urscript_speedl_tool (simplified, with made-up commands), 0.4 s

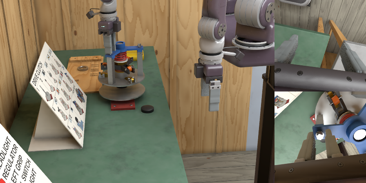R -127 610 1726, 0 100 -1, 37 1 93, 25. L 198 606 1237, 0 100 0, 9 0 -100, 94. Base. Camera 856, -1 42 91, 100 3 0

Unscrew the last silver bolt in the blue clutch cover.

right: speedl(in_tool([0.002, 0.002, -0.019, 0.00, 0.00, 0.18]), a=5)
right: rq_move(182)
left: speedl(in_tool([0.000, 0.000, 0.000, 0.00, 0.00, 0.00]), a=5)
left: rq_move(0)
set_base([0.000, 0.000, 0.000])
